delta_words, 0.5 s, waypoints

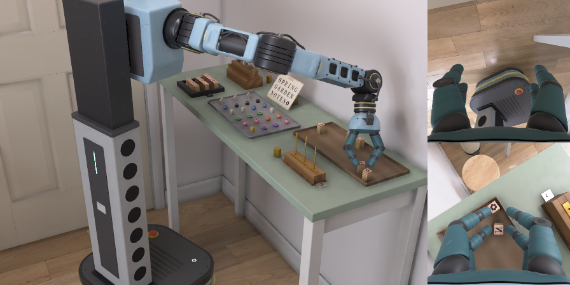R 407 756 1299, -5 88 -47, -100 0 9, 24, tips 19 -20 131, 19 20 131, -19 20 131, -19 -20 131. L -451 1161 1969, 0 100 0, 96 0 30, 112, tips 19 66 131, 19 -66 131, -19 -66 131, -19 66 131. Base. Camera 1626, -1 47 88, 100 1 0

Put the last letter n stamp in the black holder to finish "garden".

R down 4 tipaway 0 close 13t500506498i500490497m500489497r500510497 L right 0 tipaway 0 B500500500
